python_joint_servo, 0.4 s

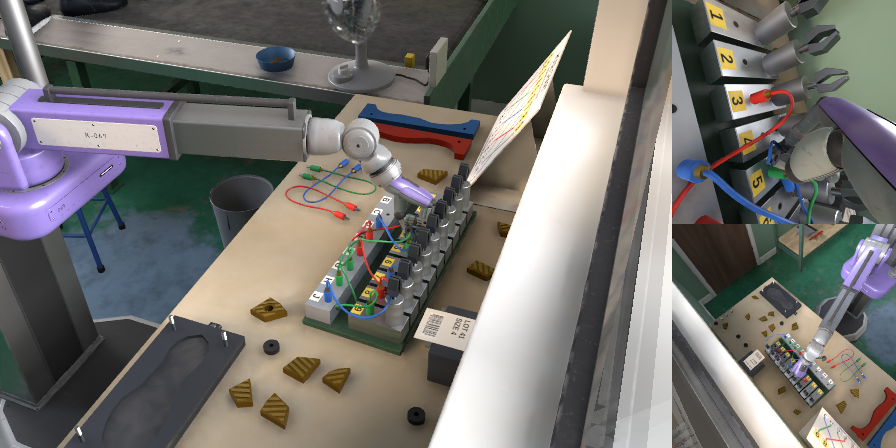R joints -15 88 234 -12 -52 -17, 853 180 70, 11 -36 -93, 88 47 -8, 0, tips 18 47 120, 17 56 121, 6 34 83, -8 30 75, -17 31 67. Torso joints 590. Base. Camera 1186 -884 962, -34 72 -61, 92 40 -4
arm.servo_j([-0.264, 1.543, 0.234, -0.211, -0.903, -0.296])
arm.gripper.move(0.000)
arm.move_thumb(0.018, 0.047, 0.120)
arm.move_index(0.017, 0.056, 0.121)
arm.move_middle(0.006, 0.034, 0.083)
arm.move_ring(-0.008, 0.030, 0.075)
arm.move_little(-0.017, 0.031, 0.067)
torso.move(0.590)
base.move(0.000, 0.000, 0.000)

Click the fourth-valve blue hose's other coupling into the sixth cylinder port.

arm.servo_j([-0.266, 1.543, 0.238, -0.212, -0.914, -0.297])
arm.move_thumb(0.024, 0.091, 0.088)
arm.move_index(0.026, 0.015, 0.095)
arm.move_middle(0.007, 0.033, 0.078)
arm.move_ring(-0.008, 0.028, 0.067)
arm.move_little(-0.016, 0.030, 0.059)
